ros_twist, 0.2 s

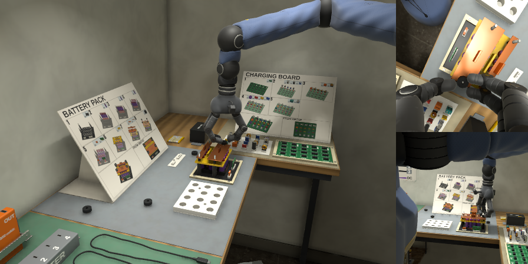R 672 -419 888, 0 2 -100, 91 41 1, 19, tips 0 -23 159, 15 19 161, -15 19 160. Base. Camera 459 615 1320, 27 -90 -35, -96 -30 1

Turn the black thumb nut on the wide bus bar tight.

twist: {linear: {x: 0.000, y: 0.000, z: 0.000}, angular: {x: 0.03, y: -0.05, z: 1.77}}
gripper: {position: 0.019}
thumb: {thumb_x: 0.000, thumb_y: 0.005, thumb_z: 0.000}
index: {index_x: 0.000, index_y: 0.000, index_z: 0.000}
middle: {middle_x: 0.000, middle_y: 0.000, middle_z: 0.000}
cmd_vel: {linear: {x: 0.000, y: 0.000}, angular: {z: 0.00}}
